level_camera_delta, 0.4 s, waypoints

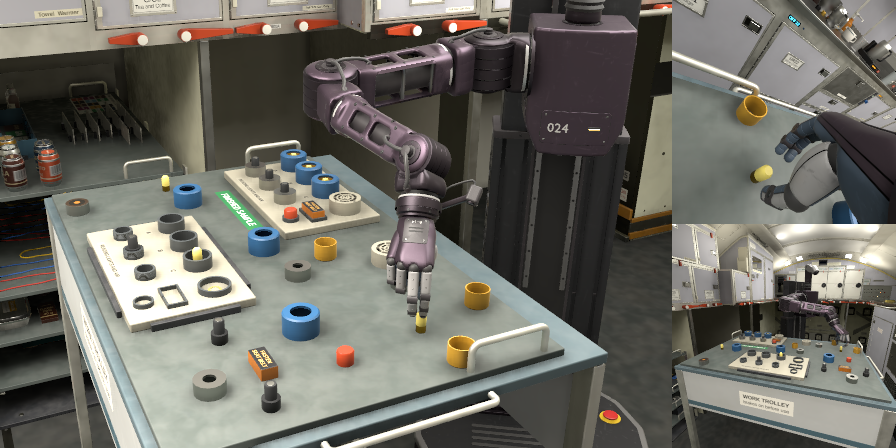R 120 577 1027, 0 100 0, -18 0 -98, 35, tips 12 16 105, 20 63 105, 5 63 105, -8 34 55, -18 33 50. Base. Camera 1438, 0 41 91, 100 0 0

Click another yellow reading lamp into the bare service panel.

R501501498499500500501t500500500i500500500m500500500r500500500l500500499 B500500500
